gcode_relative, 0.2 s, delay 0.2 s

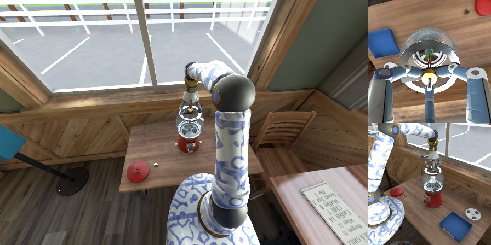R 557 38 368, -1 1 -100, 65 76 0, 36, tips 0 -27 132, 23 13 133, -22 13 132. Base. Head -7 49. Camera 18 142 883, 66 -8 -75, -12 -99 0

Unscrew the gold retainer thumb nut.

G91 G1 X0.1 Y-0.5 Z-0.2 A0.0 B0.2 C-23.2 S36.8
